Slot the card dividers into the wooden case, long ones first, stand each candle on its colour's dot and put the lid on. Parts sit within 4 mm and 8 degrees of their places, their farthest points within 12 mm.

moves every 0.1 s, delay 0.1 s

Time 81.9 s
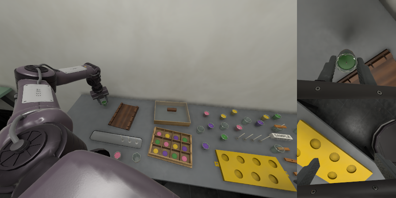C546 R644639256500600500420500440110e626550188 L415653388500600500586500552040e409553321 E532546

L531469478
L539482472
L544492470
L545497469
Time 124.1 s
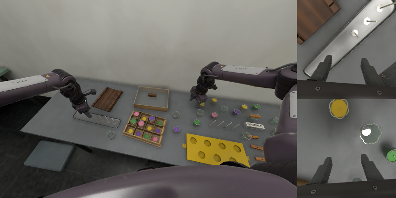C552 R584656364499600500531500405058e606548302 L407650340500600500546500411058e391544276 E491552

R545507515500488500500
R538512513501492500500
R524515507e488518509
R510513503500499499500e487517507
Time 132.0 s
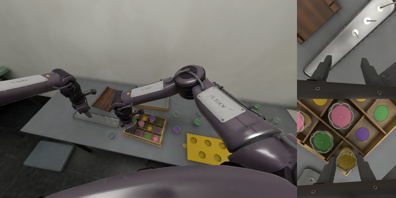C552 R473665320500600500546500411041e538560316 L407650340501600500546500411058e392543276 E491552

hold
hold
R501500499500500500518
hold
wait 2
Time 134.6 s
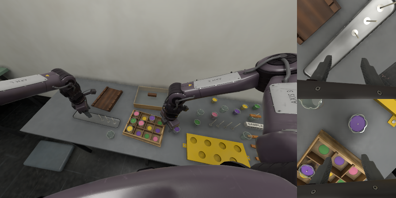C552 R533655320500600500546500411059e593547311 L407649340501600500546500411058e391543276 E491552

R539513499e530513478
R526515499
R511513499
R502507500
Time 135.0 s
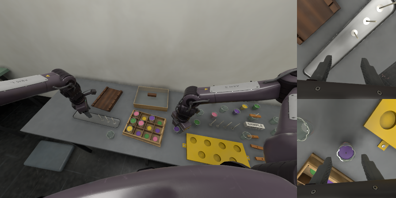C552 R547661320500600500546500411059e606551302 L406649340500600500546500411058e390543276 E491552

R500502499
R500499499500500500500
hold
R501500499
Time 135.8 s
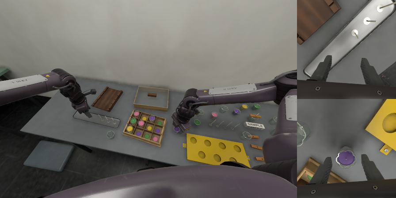C552 R549665321500600500546500411059e607552302 L406650340500600500546500411058e391543276 E491552

R500507499
hold
hold
hold
hold
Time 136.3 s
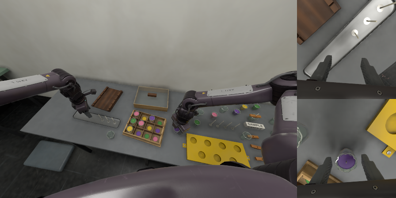C552 R549668321500600500546500411059e606554302 L407650340500600500546500411058e391543276 E491552

R500500499500500500477
hold
hold
R501499499
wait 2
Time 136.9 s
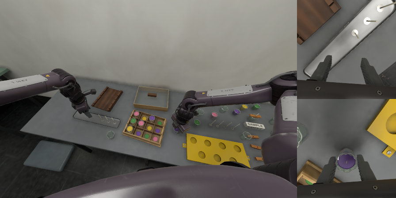C552 R549668321500600500546500411041e606554302 L407650340500600500546500411058e391543276 E491552

R500498499501500500494
R500493499
R500485499
R498473499
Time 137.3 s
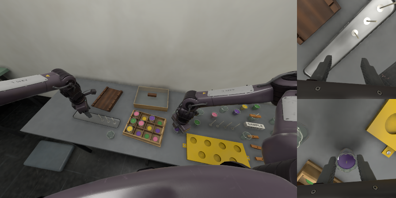C552 R549667321500600500546500411041e606553302 L407650340500600500546500411058e391543276 E491552

R495463498e502483499
R484462497e494483505
R473468497e483486514
R462479497
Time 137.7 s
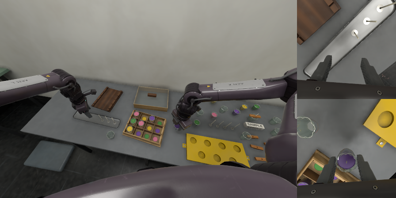C552 R545653320500600501546501411041e607548301 L406650340500600500546500411058e391544276 E491552

R454489496
R451495496
R452498495
R452499494500500501500e455502519
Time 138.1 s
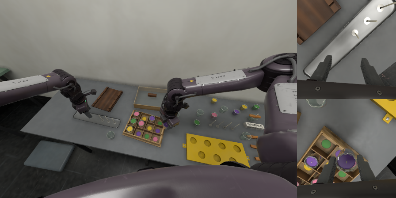C552 R526647319500600500546500411041e592546311 L407650340500600500546500411058e391544276 E491552

R452499495e453501516
R453499496
R453501496
R456504496
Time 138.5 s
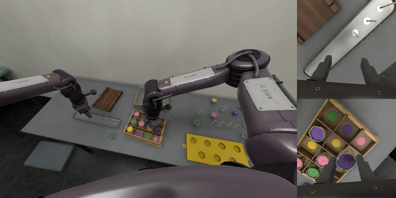C552 R504648317500600500546500411041e572548318 L407651340501600500546500411058e391544276 E491552

R461505496
R474507497
R488508498
R497505499
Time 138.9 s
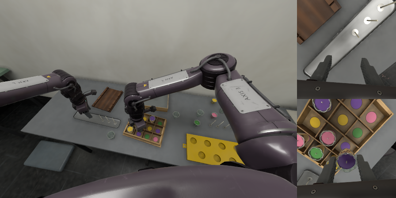C552 R488650315500600500546500411041e556552319 L407651340501600500546500411058e392544276 E491552

hold
hold
hold
R501507499500499500500
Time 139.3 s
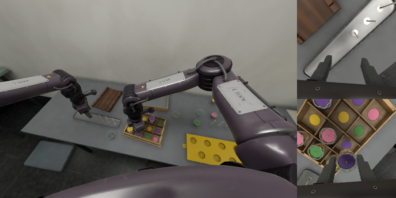C552 R486652315500600500546500411041e554553319 L407651340500600500546500411058e391544276 E491552

R501517499
R502527499
R501532500
R502526499
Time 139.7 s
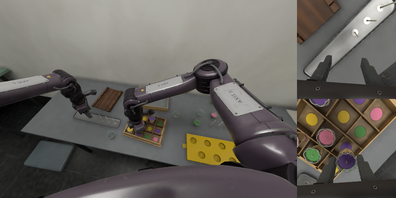C552 R486659315500600500547500412041e553557319 L407651340501600500546500411058e392544276 E491552

R501514499
R501505499
R501501499
hold
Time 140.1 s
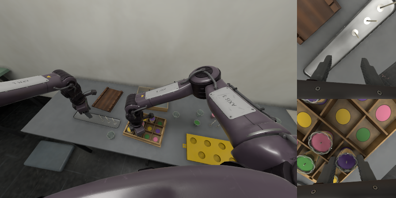C552 R486667315500600500547500412041e551562318 L407651340501600500546500411058e392544276 E491552

hold
R501500499500500500517
hold
hold
hold
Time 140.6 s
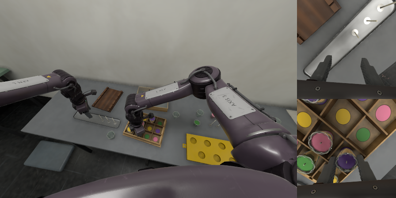C552 R486667316500600500547500412041e551562318 L407651340501600500546500411058e392544276 E491552

hold
hold
R501495499
R501488499
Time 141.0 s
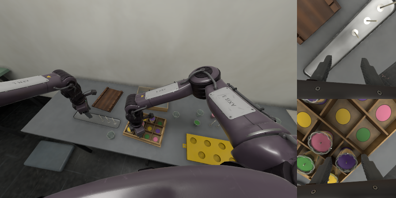C552 R486667315500600500547500412058e551562318 L407651340501600500546500411058e392544276 E491552

R503482499
R506478500
R515479502e514485502
R529485505e525484502
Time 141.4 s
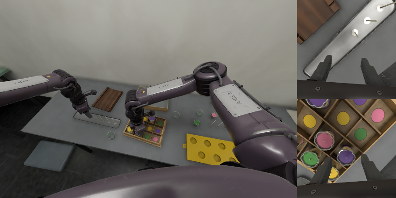C552 R488659316500600500547501412058e554559319 L407651340501600500546500411058e392544276 E491552

R542492507e537490499
R549496507e544494496
R551499508e545493493
R551501508e543495490
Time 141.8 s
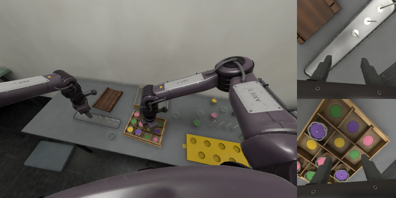C552 R506656319500600500547500412058e570553319 L407651340501600500546500411058e392544276 E491552

R550498509e541492487
R550499508
R550500508
R550500508
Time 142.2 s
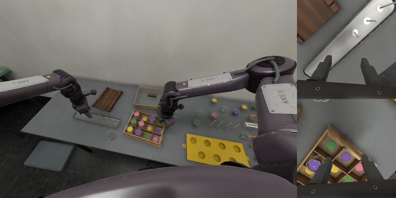C552 R528656324500600500547500412058e590550313 L407651340501600500546500411058e391544276 E491552

R551500509
R551499509
R550499508500501499500
R549499508
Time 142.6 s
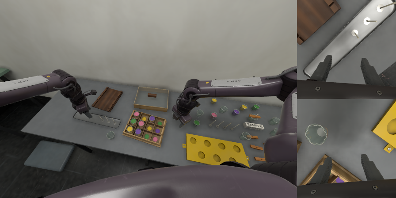C552 R551656328500600500547500412058e607548302 L406651340500600500546500411058e391544276 E491552

R550500508
R550501508
R548504508
R543510507
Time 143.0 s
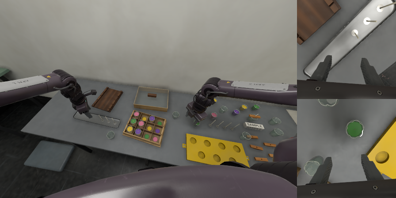C552 R573656333500600500546500411058e618549289 L406651340500600500546500411058e391544276 E491552

R532514505e505510492 Le502501503
R517514503
R506510500
R501504499
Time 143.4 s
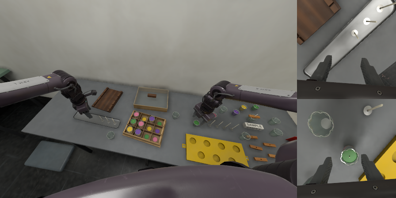C552 R585663335500600500546500411058e621552284 L406651340500600500546500411058e391545276 E491552

R499500499
hold
hold
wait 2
R498499499
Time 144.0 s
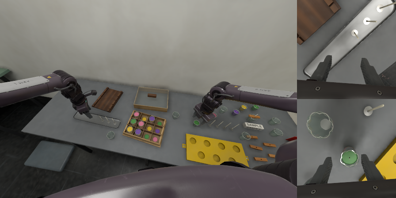C552 R585664335500600500546500411058e621553285 L406651340500600500546500411058e391545276 E491552

hold
hold
hold
R500504495
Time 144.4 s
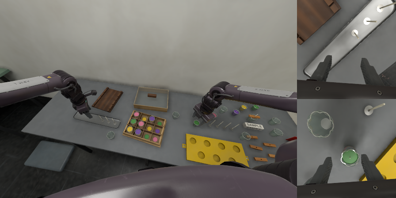C552 R584664335500600500546500411058e621553285 L406651340500600500546500411058e391545276 E491552

R501509492
R501512493
R500512497
R500508499
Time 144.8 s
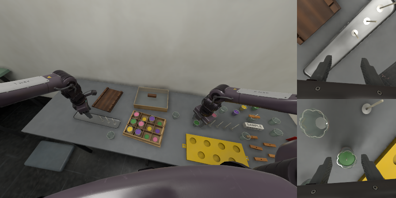C552 R585667333500600500546500411058e621554285 L406651340500600500546500411058e391545276 E491552

hold
hold
hold
hold
R500499499500500500477
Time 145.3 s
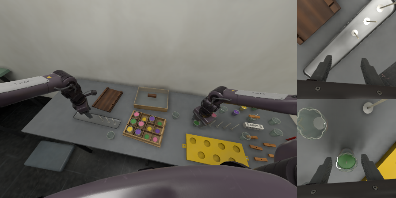C552 R585670333500600500546500411058e621555285 L406651340500600500546500411058e391545276 E491552

hold
hold
hold
hold
hold
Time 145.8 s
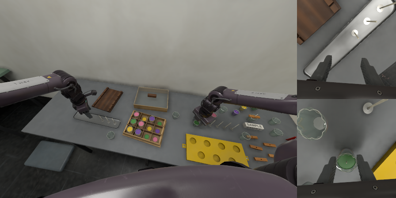C552 R585670333500600500546500411040e621555285 L406651340500600500546500411058e391545276 E491552

R499498498
R499492498
R500484499
R498471499
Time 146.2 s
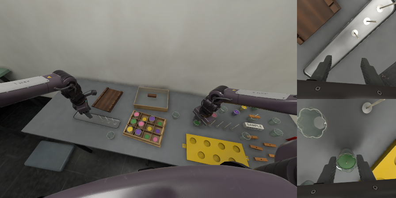C552 R585667333500600500546500411040e621554285 L406651340500600500546500411058e391545276 E491552

R493461497
R482462495
R471468492
R461479490
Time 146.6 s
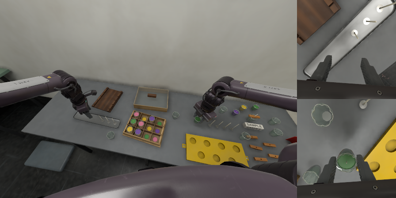C551 R579652332500600500546500411040e623551281 L406651340500600500546500411058e391545277 E491552

R454490488e485495525 Le502501502
R451496487e481497529
R451498487e476499531
R451500486e472500533
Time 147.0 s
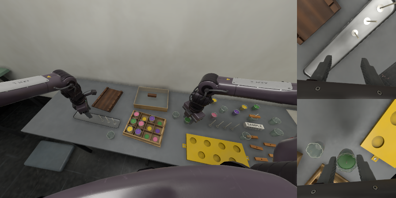C552 R559647327500600500546500411040e618549289 L406651340500600500546500411058e391544276 E491552

R452499486500499501500e470501531
R451499486
R451499487
R452499487
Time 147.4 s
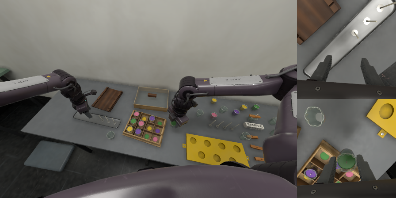C552 R535647320500600500547500412040e601549306 L407651340500600500546500411058e391544276 E491552

R452499487
R452500487e454503523
R453500487
R455502487
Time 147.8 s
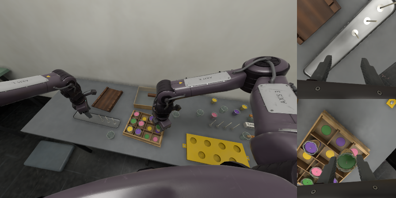C552 R513647314500600500547500412040e581551316 L407650340500600500546500411058e391544276 E491552

R460505488
R474508492
R487509496
R496506498
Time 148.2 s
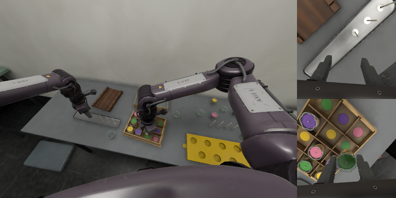C552 R501650311500600500547500412040e570554319 L407650340501600500546500411058e392544276 E491552

hold
hold
hold
hold
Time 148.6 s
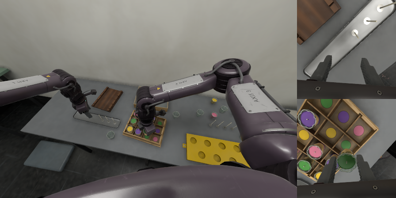C552 R500651311500600500547500412040e568555319 L407650340500600500546500411058e391544276 E491552

hold
R502499499
R503499499
hold
